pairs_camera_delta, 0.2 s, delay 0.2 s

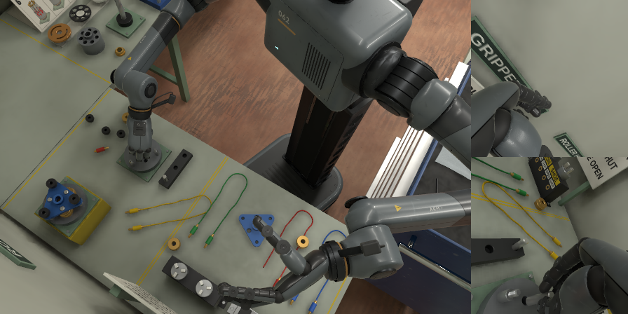R -283 -18 1185, -25 40 88, 5 91 -40, 3, tips 17 37 123, 24 58 124, 6 55 124, -13 42 57. L 13 160 619, -89 -46 6, 46 -87 15, 96, tips 17 13 122, 29 -106 123, 6 -107 125, -18 -107 121. Camera 2023, -1 -40 -92

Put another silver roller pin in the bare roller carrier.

R: position x=+0 y=+3 z=+4 rotation rx=+0.0 ry=-0.2 rz=+0.1 grip=-3 thumb thumb_x=+1 thumb_y=+9 thumb_z=-3 index index_x=+0 index_y=-5 index_z=-1 middle middle_x=+0 middle_y=-4 middle_z=-2 ring ring_x=+0 ring_y=-1 ring_z=+0 | L: position x=+0 y=+0 z=+0 rotation rx=+0.0 ry=-0.1 rz=-0.1
